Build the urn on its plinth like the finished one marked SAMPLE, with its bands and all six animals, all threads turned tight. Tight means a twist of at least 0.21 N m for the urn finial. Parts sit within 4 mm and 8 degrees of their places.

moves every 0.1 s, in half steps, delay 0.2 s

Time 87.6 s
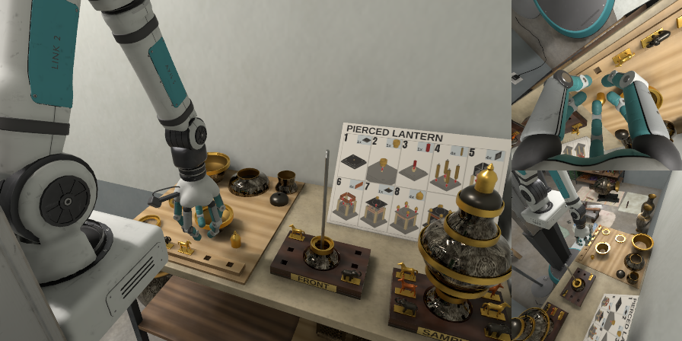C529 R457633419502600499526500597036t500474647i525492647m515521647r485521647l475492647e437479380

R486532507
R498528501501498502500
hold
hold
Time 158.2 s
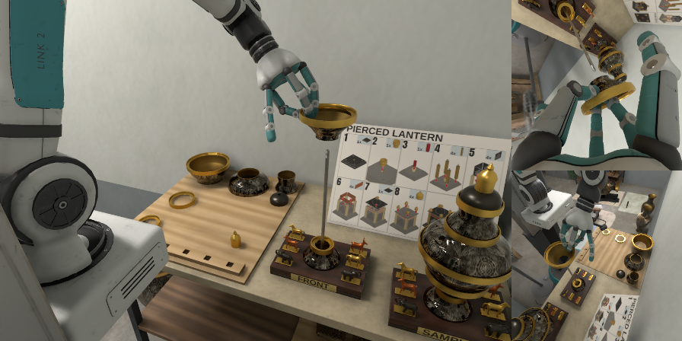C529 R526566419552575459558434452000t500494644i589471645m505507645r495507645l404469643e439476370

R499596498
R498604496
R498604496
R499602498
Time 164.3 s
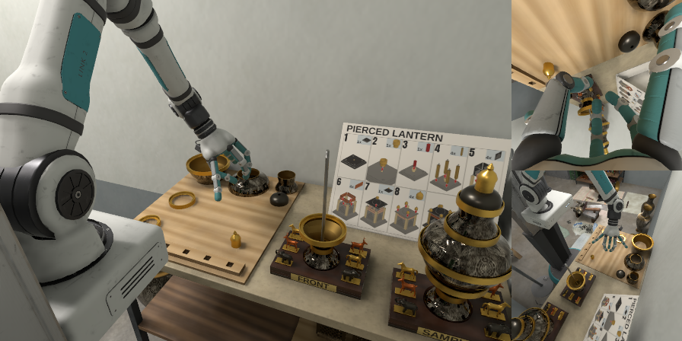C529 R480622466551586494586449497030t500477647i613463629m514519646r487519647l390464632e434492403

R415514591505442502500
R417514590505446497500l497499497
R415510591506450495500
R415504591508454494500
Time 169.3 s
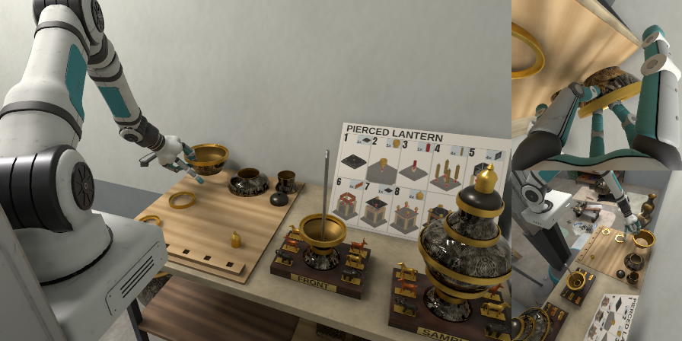C529 R438638514549575545554434551002t500495644i594469643m506510644r495510645l403468642e415512422

hold
R504484494
R509464487502504499500i498501501
R524444471498514501500
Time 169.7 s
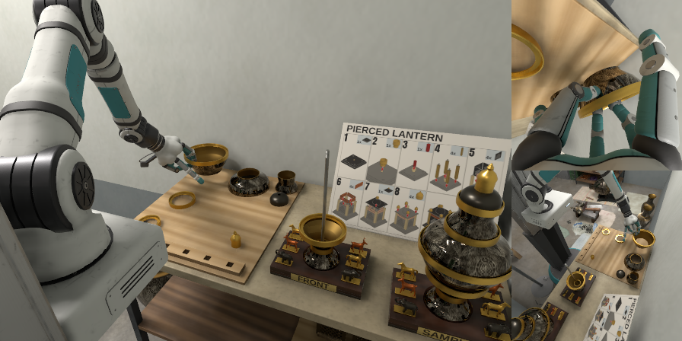C529 R438638515549574546554433551002t500495644i590471645m506510644r495510645l400468640e415511421

R544434448495524503500
R561430429493532503500
R571430417493534503500
R576428413494534501500
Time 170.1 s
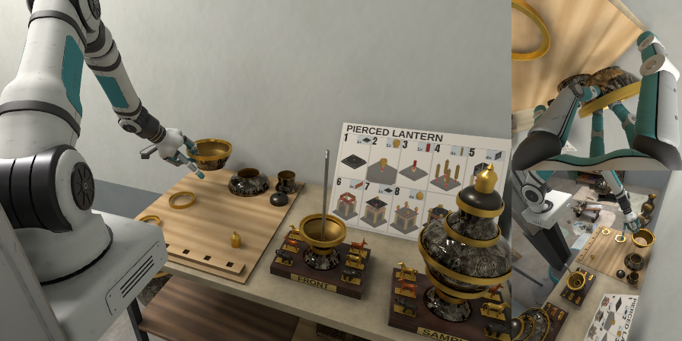C529 R445627507552577537562436546002t500495644i589471645m506510645r495510645l400468640e419501414

R575428411496532500500
R573426412497528499500
R573426412499524498500
R573422412498522496500
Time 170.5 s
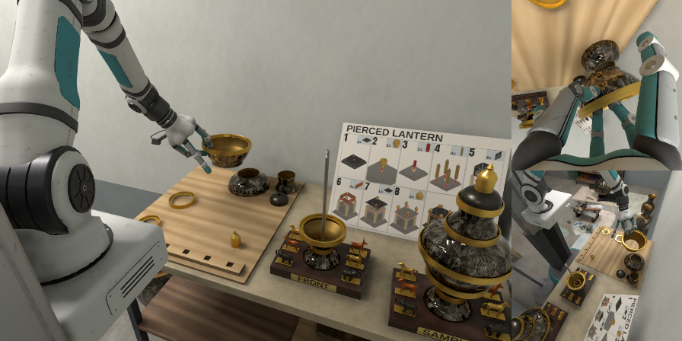C529 R460613489556580521573440533002t500495644i589471645m506510645r495510645l400468640e425489401

R572422413498520496500
R572422413499518494500
R572422415498520490500t500524481
R572420415497522488500
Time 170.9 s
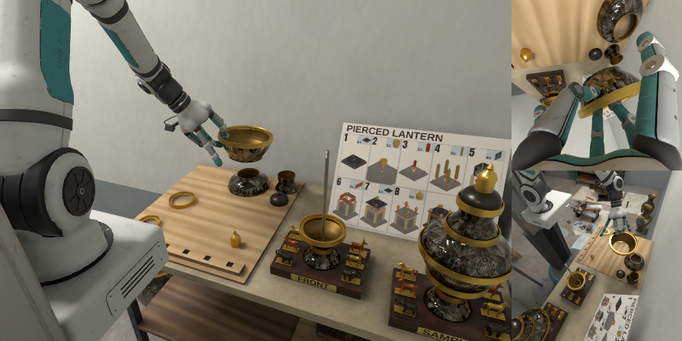C529 R476597470559580511577440522002t500496644i589471645m506510645r495510645l400468640e429479384

R573422416497524488500
R575424416498528486500
R574426414498534486500
R573428412500536487500
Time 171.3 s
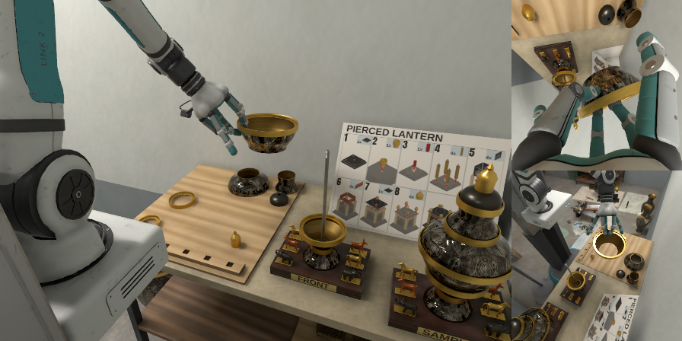C529 R491581452564577500576436511002t500496644i589471645m506510645r495510645l400468640e429475370

R573428412504538489500
R571434411505542491500
R567442413506542493500
R556460427506536495500
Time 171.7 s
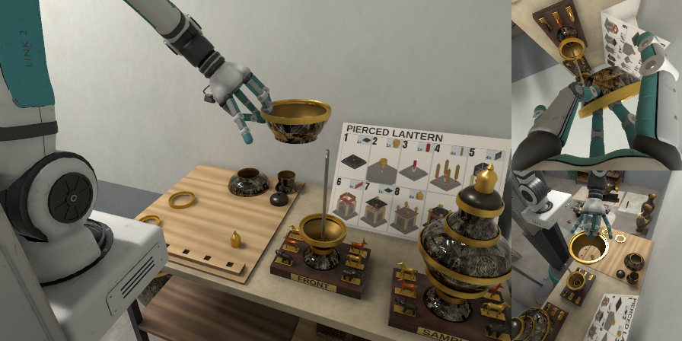C529 R507567434566573484573432491002t500496644i589471645m506510645r495510645l400468640e429473361

R541482447506526495500
R525510468502516495500
R509538487
R501566497
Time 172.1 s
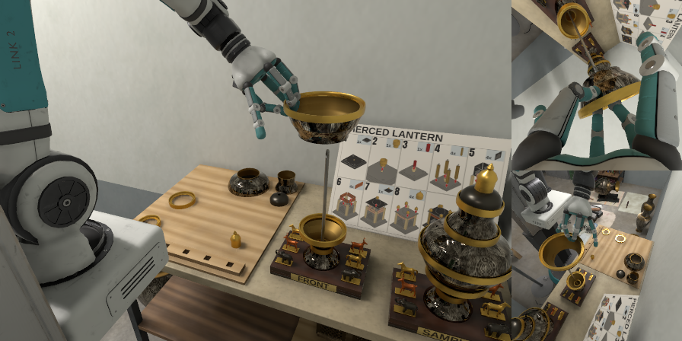C529 R517561420562573472567432471002t500496644i589471645m506510645r495510645l400468640e430473359

R500588500499500498500
R500600500
R499604498
R499604498
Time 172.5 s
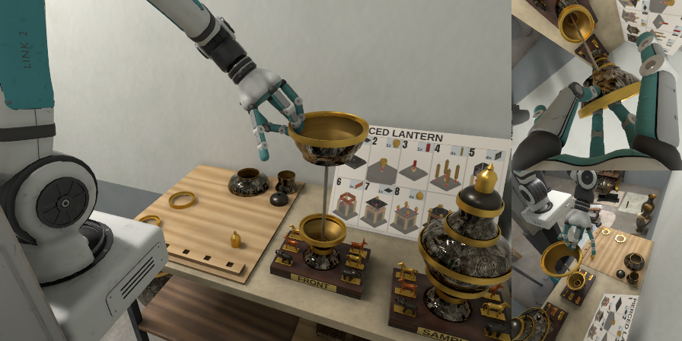C529 R518577419562573471567432470002t500496644i589471645m506510645r495510645l400468640e435475368

R499604498
R499602498
R496598497
R497582499
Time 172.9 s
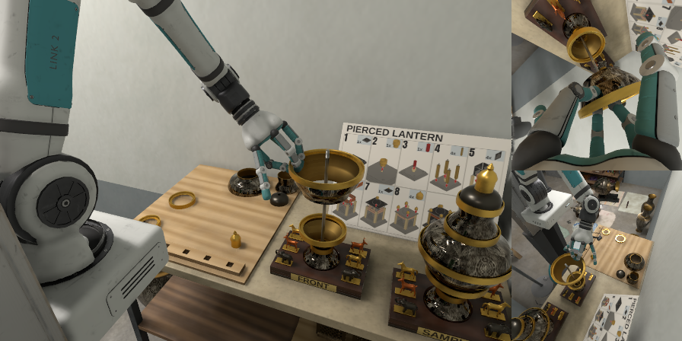C529 R518601419562573470566432470002t500496644i589471645m506510645r495510645l400468640e444481381

R499560498
R499534498
R498512496
hold
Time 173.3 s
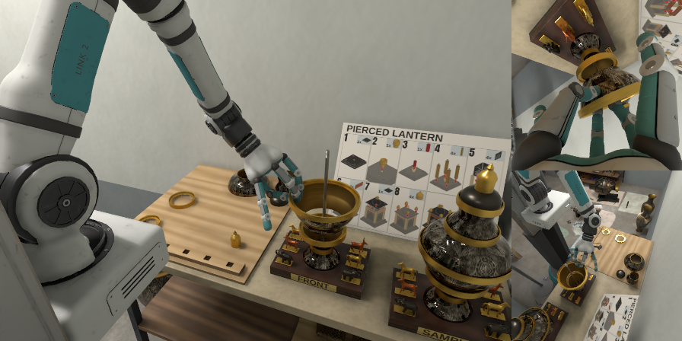C529 R518618419562573471567432470002t500496644i589471645m506510645r495510645l400468640e450487390

hold
R499496498498500496500
hold
hold
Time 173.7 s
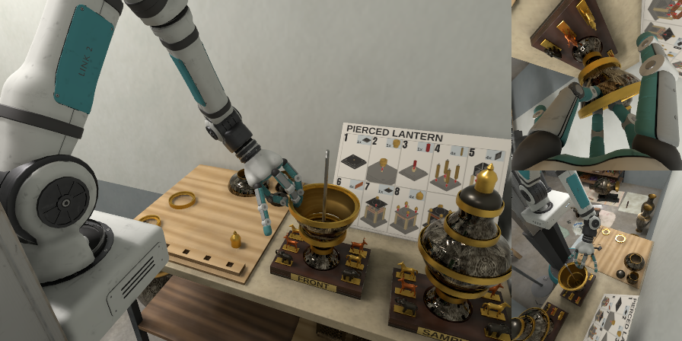C529 R518618419562573471567432470002t500496644i589471645m506510645r495510645l400468640e450487391

R498500501496500497500
R497504504494500496500
R497508504
R498508501
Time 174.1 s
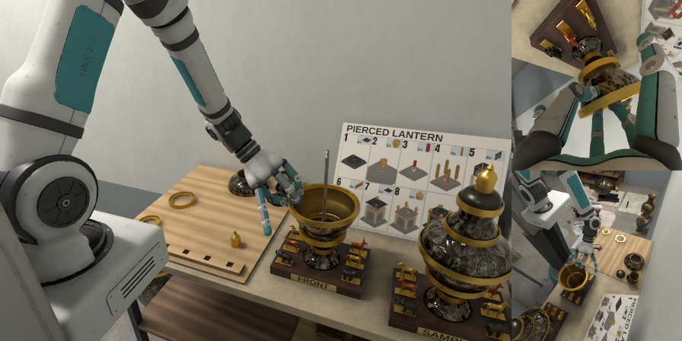C529 R518619419562572470566431471002t500496644i589471645m506510645r495510645l400468640e450488392

R500506496499500498500
R502502495
R501498497
hold
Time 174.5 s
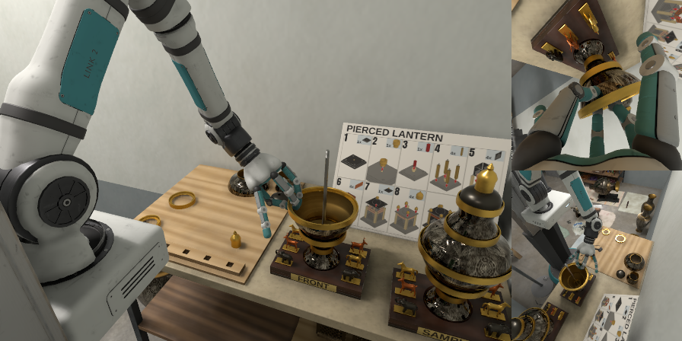C529 R518622420562572469566431472002t500496644i589471645m506510645r495510645l400468640e451489394

hold
hold
R501498497500500500500t500513491m493489492r507488491
Rt500501500m500499500r500499500
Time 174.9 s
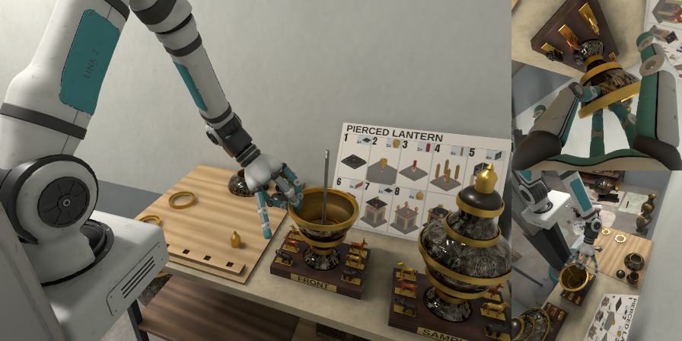C529 R518622420562572469566431472002t500496644i589471645m506510645r495510645l400468640e451490394

Rt500499500m501500500r500501500
hold
Rt500499499m500499499r500499499
Rm500499499r500500499
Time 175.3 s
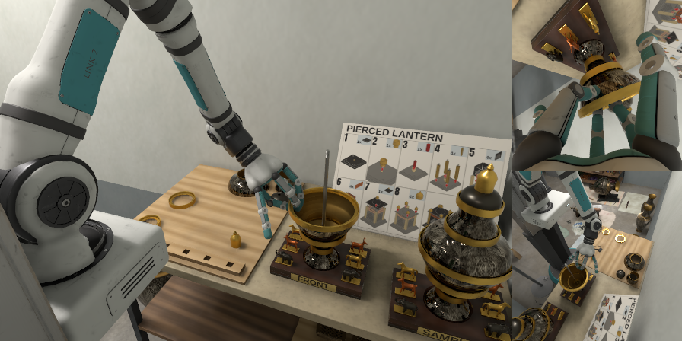C529 R518622420562572469567431471007t500494645i589471645m507513646r494512647l400468640e451489394

Rt500495500i502499499m503503499r498503499l499500499
Rt500486501i512496493m507507499r494507499l494498495
Rt500480502i516495491m510511500r493508500l491497493
Rt500487502i516495490r494506501l491497493
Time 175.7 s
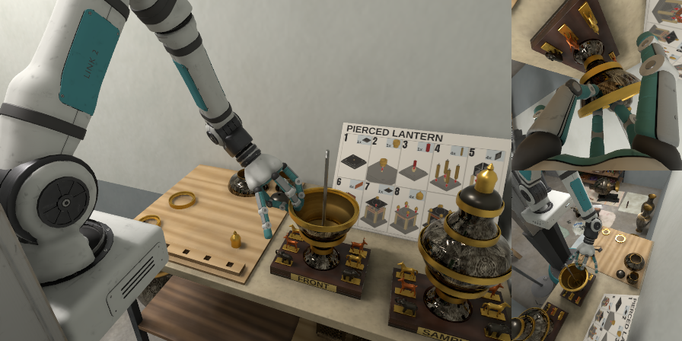C529 R518622420562572469566431472015t500488644i591470644m509515645r492514645l401468641e451490394

Ri514496490m504504501r496503501
Rt500500501i509497492m500500502l493497493
Ri506498494m498497501l494498494
hold
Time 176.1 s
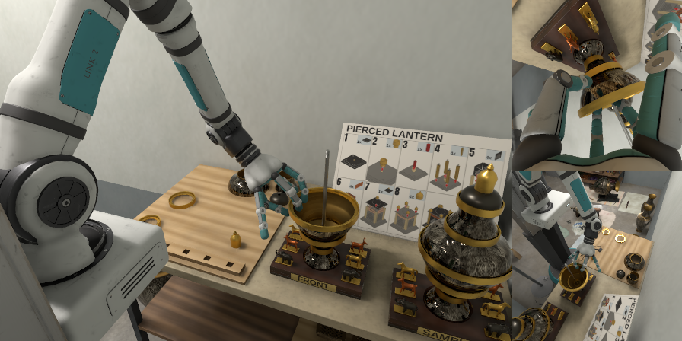C529 R518622420562572469566431472036t500475646i610465632m517523646r486520646l392465634e451490394

Ri502499498
Ri502499498
hold
Ri504499496
hold
Ri504499496
Ri502499498
R499494498
R496488500
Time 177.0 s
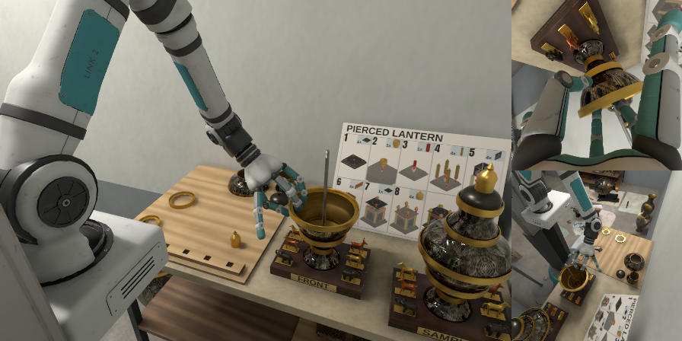C529 R518622420562572469566431472033t500476647i608465633m515520646r486520646l388464629e451490394

R494480501
R491476500i504499496
R487472502
R485466505
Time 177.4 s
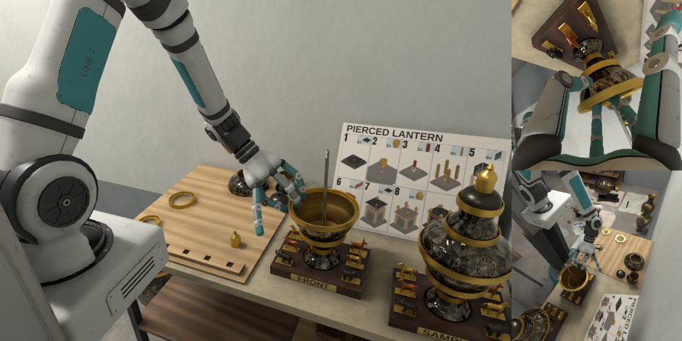C529 R517618420562572469566431472033t500476647i608465634m515520646r486520646l388464629e449488392

R483462506
R483462506
R480466505
R477472508
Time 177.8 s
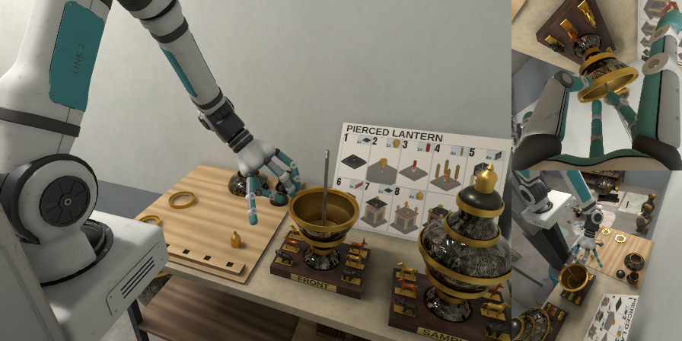C529 R513611422562572469566431472033t500476647i608465634m515520646r486520646l387464629e445484388

R474478510
R468480511
R466482512
R468484511
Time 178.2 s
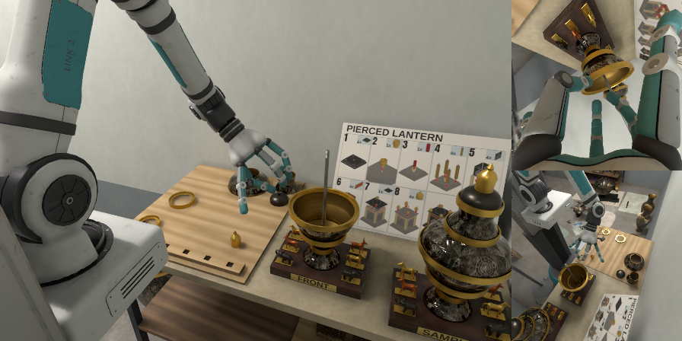C529 R507606424562572469566431472033t500476647i608465634m515520646r486520646l387464629e441482385

R472488511t500496500m502503500r498503500
R477490513499498503500t500492500m504506500r496506500
R482496518500496504500t500489500m506508500r494508500
R483502526499494507500t500489500m507509500r493510500
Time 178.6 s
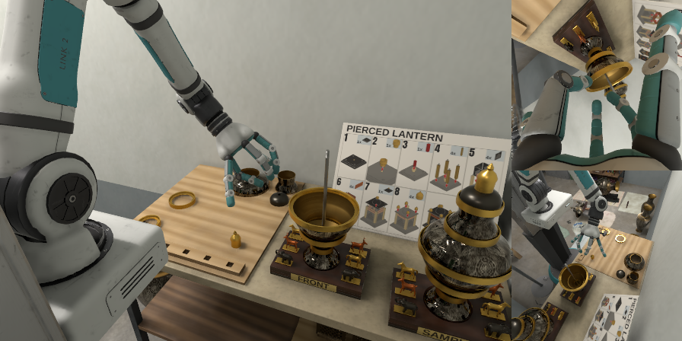C529 R501603427562572469567431472039t500472647i608465634m516522646r484522646l387464629e438481385

R483508535498492510500t500489500m507510500r493510500
R486514540499488512500t500489500m507510500r492510500
R486518544499486516500t500489500m507510500r493510500
R488520550500484518500t500488500m507510500r493510500
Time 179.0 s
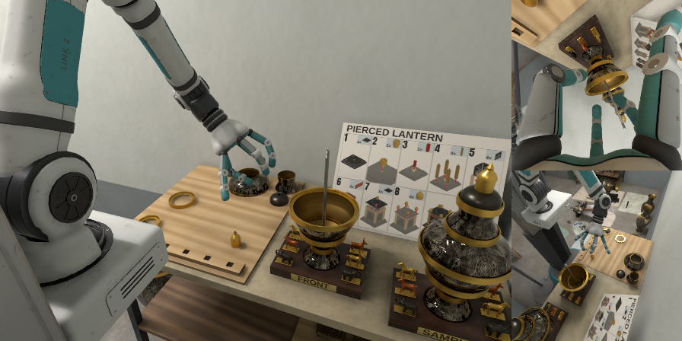C529 R497605435559576472573435477066t500459647i608465634m524533646r476533646l387464629e437482388

R489522552500482518500t500488500m507510500r493510500
R487522553499482516500t500488500m507510500r493510500
R486520553499480516500t500489500m507510500r492510500
R483518552501480517500t500489500m507510500r493510500
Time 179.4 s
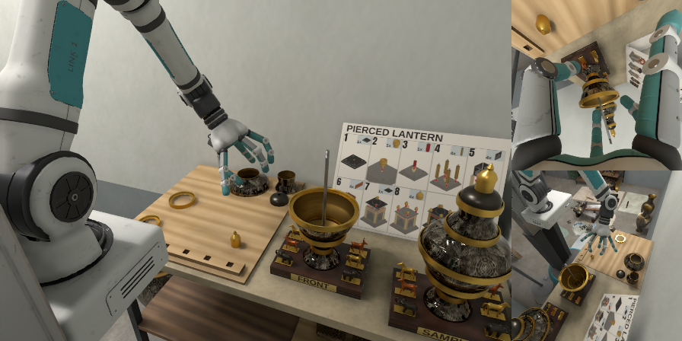C529 R494610447552582478582445488094t500444647i608465634m532544646r468544646l387464629e439485393

R483516552501478517500t500489500m508510500r493510500
R482516551501478517500t500489500m508510500r493510500
R480518551501478517500t500488500m507510500r493510500
R480518551501478517500t500488500m507510500r493510500
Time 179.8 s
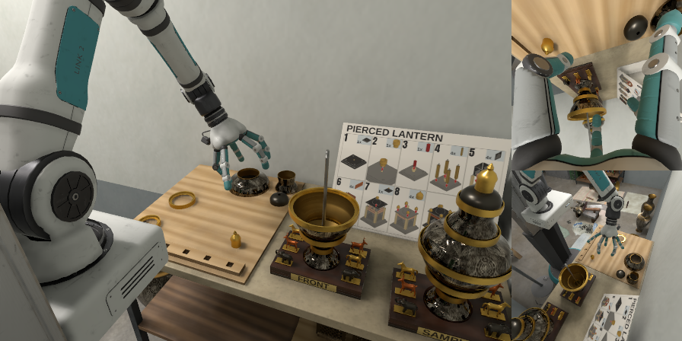C529 R490614459545588485589455502122t500431647i608465634m541556647r460556647l387464629e439489398

R483520552503476516500t500488500m507509500r493509500
R485520552503476516500m505507500r495507500
R485520552502476514500r497504500
R484520550504476514500
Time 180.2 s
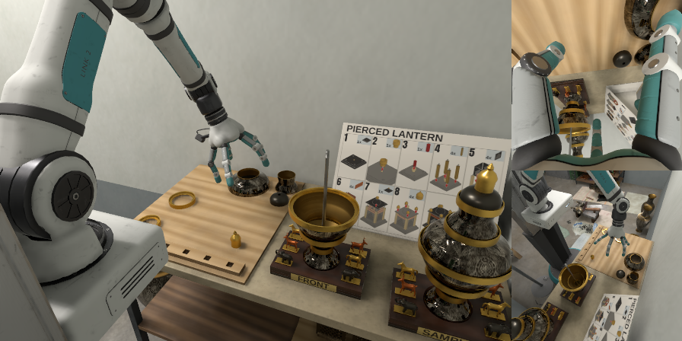C529 R486619471536593493592466517151t500416647i608465634m549567647r451567647l387464629e440492402

R483520552506478513500
R483518552505480511500
R484516554504482509500
R484512554504484509500
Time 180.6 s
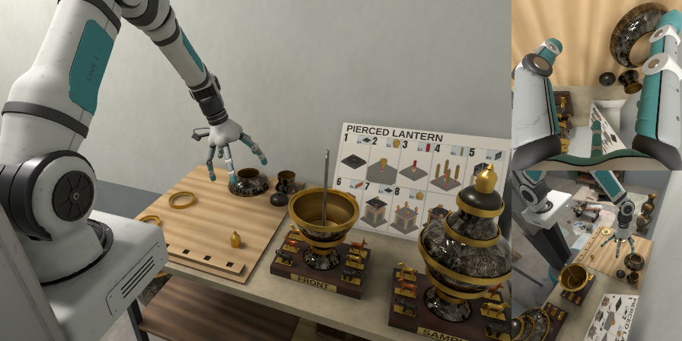C529 R482624483528596501591473531154t500415647i608465634m550569647r450569647l387464629e441497408

R483512552504484509500
R484512550505484506500
R484512545504488505500
R485512538504490505500
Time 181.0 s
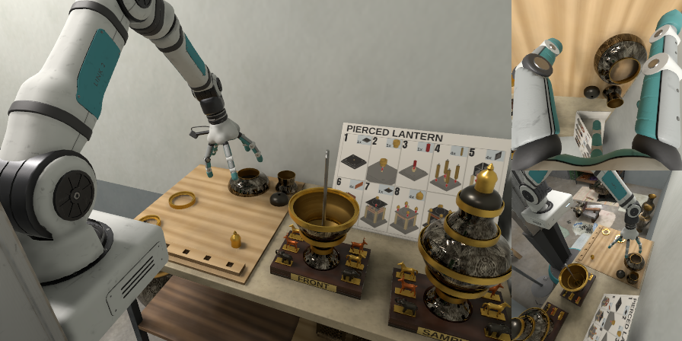C529 R478627495522597506588478541154t500415647i608465634m550569647r450569647l387464629e442503413

R490516529504492505500
R494518520
R496520511501498502500
R499522503
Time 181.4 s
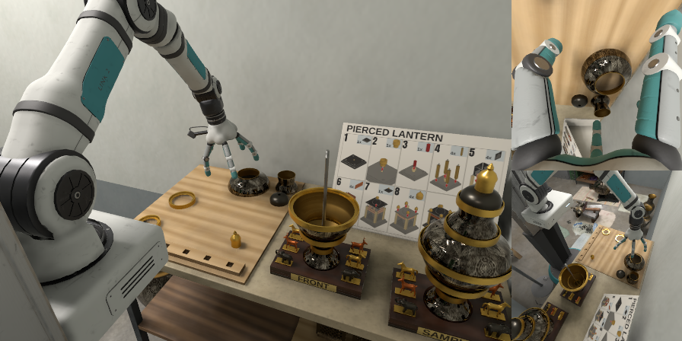C529 R475631502519598509586479546154t500415647i608465634m550569647r450569647l387464629e442508417

R502520499
R501516497
R501510497
hold
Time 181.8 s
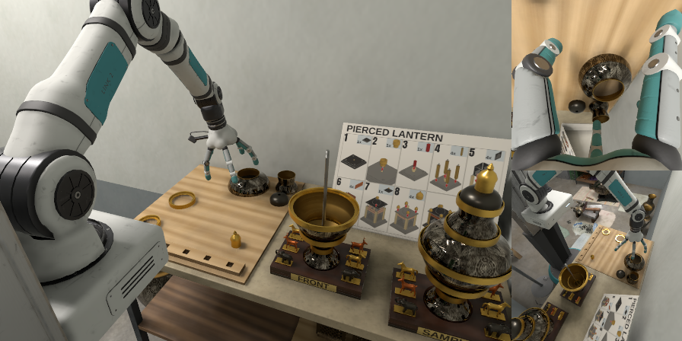C529 R475635503519598509586479546154t500415647i608465634m550569647r450569647l387464629e442511419

hold
hold
R500518496502500499500
R500540496503498501500
R501554497
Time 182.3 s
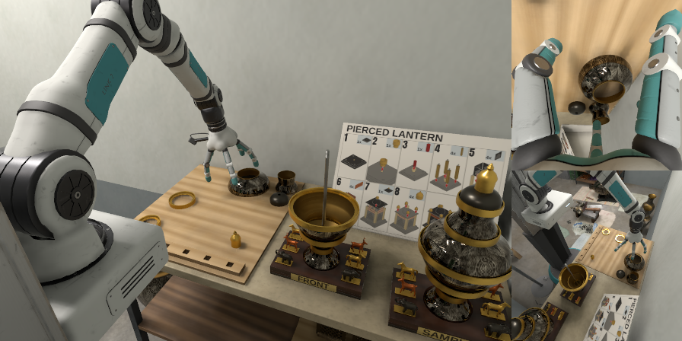C529 R475636503519598509586479546154t500415647i608465634m550569647r450569647l387464629e442512420

R504552498
R501542497
R500526496
R501512497
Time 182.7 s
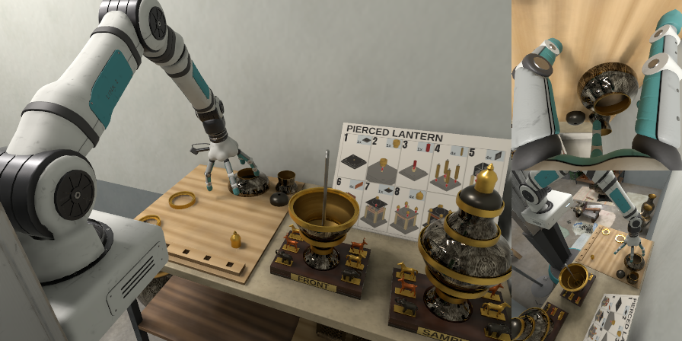C529 R475647503518598510586479547154t500415647i608465634m550569647r450569647l387464629e444518423

hold
hold
R501496497t500502500i505498495m499499500r501499500
Rt500506500m497496500r503496500
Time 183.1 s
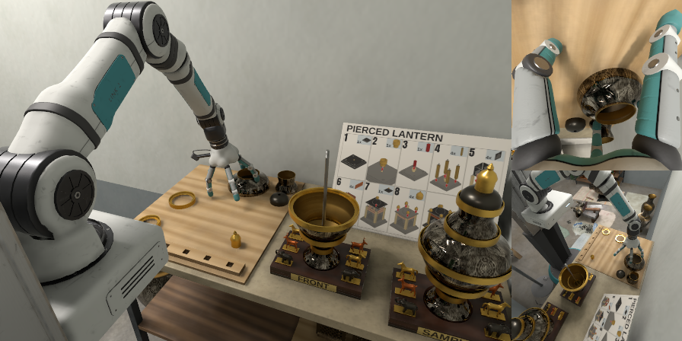C529 R475650503518598510586479547152t500416647i608465633m549568647r451568647l387464629e444519424

Rt500509500m495493500r505493500
Rt500511500m494492500r506491500
Rm495492500r503496500
Rt500502500m499500500r501500500
Rt500496501i503499497m498499501r503498501l501500501
Rt500499502i500500499m496496502r505495502l503501503
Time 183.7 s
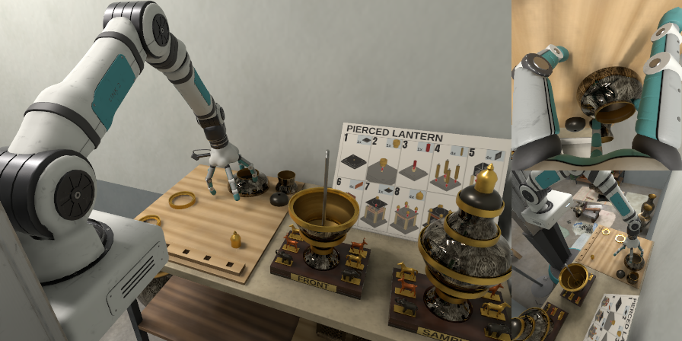C529 R475650503518598511586479547134t500427647i609464632m546561646r454562646l387464629e444519424

Rt500505502i497501503m493492502r508491502l506502505
R501498497t500507501i495502504l506502505
Rt500509500i495502504m491491501r509490501l506502505
Rt500506499i495502503l506502505
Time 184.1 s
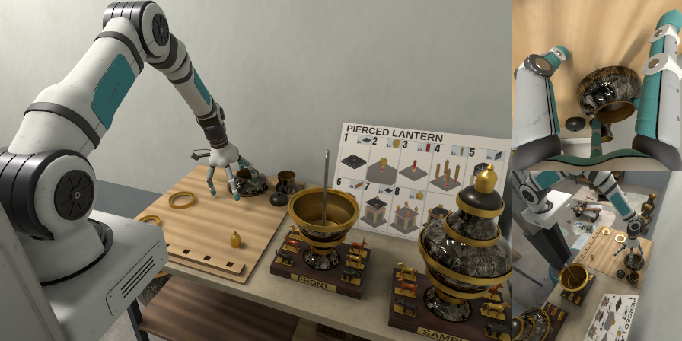C529 R475650503518598511586479547132t500428649i606465635m546559647r454560647l391465632e444519424

Ri494502504m491493500l506502504
Rt500503499i494502504m490493500r510492500l506502504
Rt500503499i493502504m490493500r511492500l506502504
Rm490493500l507502504
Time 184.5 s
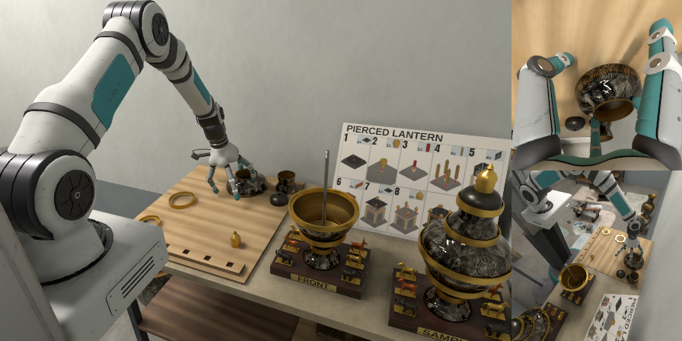C529 R475649503519598511586478547123t500435648i600468640m545555647r454556647l398467638e444519424

Rt500492499i512496491m498503500r503503500l487496490
hold
R500500496i514495490m497505499r503505500
R501498497i509497492m496504500r505504500l494498495
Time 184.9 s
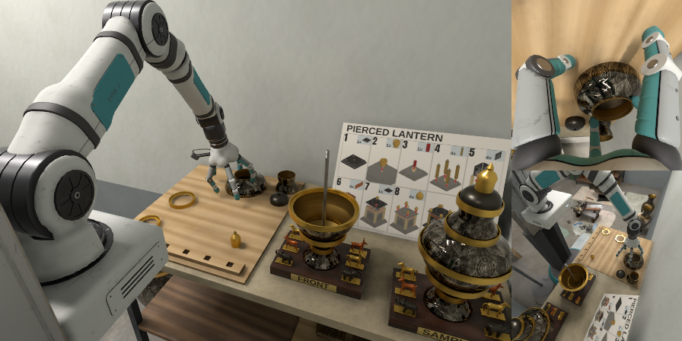C529 R475649503519598511586478547122t500434647i600468639m546554647r454554647l397467637e444519424

Rm494503500r506503500
R502496499m493503500r507502500
R501494497i502499498m492502500
Ri502499498m492501500r508500500
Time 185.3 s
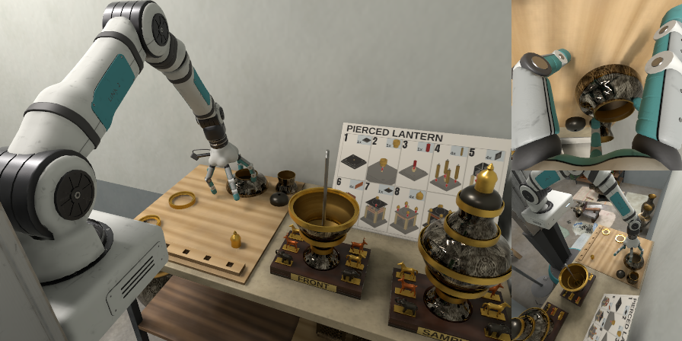C529 R475650503518598510586479547130t500429647i610464632m546559646r455559646l387464629e444519424

R501494497m491500501
R502494499i504499496m491499501r509499501
R502492499m490498501
Rr510498501
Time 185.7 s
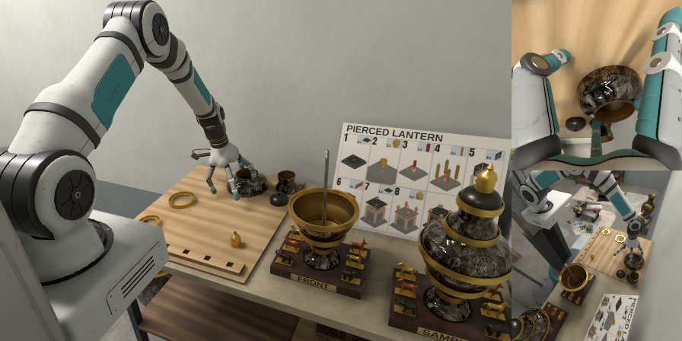C529 R475649503518598510586480547131t500429647i609464633m545561646r455560646l387464629e444519424

R501492497i503499498m489497501r511498501
R501484497m488496500
R501472497i503499497r512497501
R501460497m487496500
